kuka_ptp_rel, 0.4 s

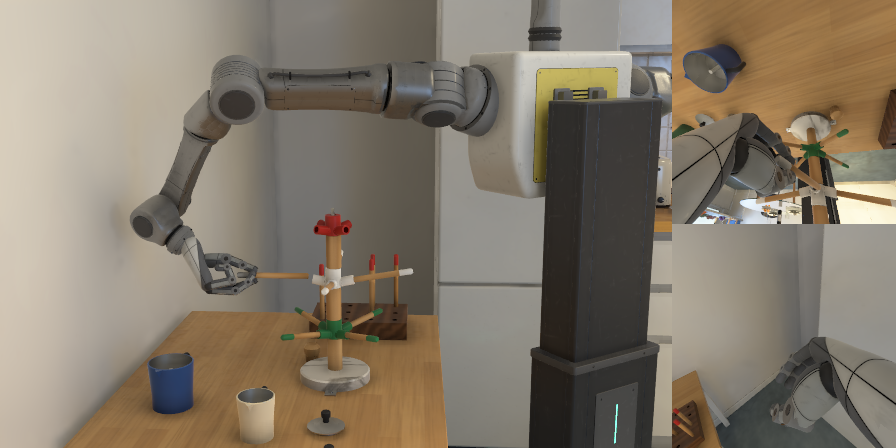R joints -28 86 30 111 -64 48 -160, 465 -399 489, 5 64 -77, 100 -9 -1, 30, tips 15 28 134, 25 73 136, 7 74 135, -11 43 72. L joints 63 85 -114 75 148 -86 53, 319 546 234, -39 -92 -8, 33 -21 92, 0, tips 17 -40 134, 26 -61 136, 6 -52 132, -11 -43 62. Torso joints 902. Base. Camera -1131 1135 647, 86 -47 -19, -48 -88 -2

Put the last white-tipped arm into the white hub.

R: PTP_REL {A1 0.06, A2 0.05, A3 -0.09, A4 -0.03, A5 0.02, A6 -0.03, A7 -0.01}
L: PTP_REL {A1 0.17, A2 1.33, A3 -0.44, A4 3.30, A5 -1.38, A6 1.84, A7 0.67}
